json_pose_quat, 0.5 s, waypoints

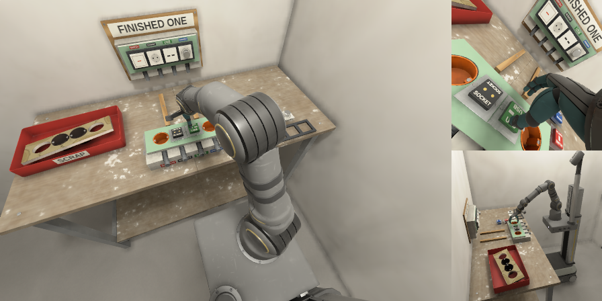R 548 102 113, 0 0 -100, 100 -1 0, 56, tips 13 5 104, 20 73 105, 6 73 105. Base. Camera 7 135 642, 54 -20 -82, -34 -94 0
{"arm": {"position": [0.548, 0.102, 0.113], "rotation": [0.001, 0.711, 0.704, 0.001], "gripper": 0.056, "thumb": [0.013, 0.005, 0.104], "index": [0.020, 0.073, 0.105], "middle": [0.006, 0.073, 0.105]}, "base": [0.000, 0.000, 0.000]}

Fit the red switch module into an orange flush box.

{"arm": {"position": [0.591, -0.108, 0.102], "rotation": [0.002, 0.711, 0.703, 0.002], "gripper": 0.055}}
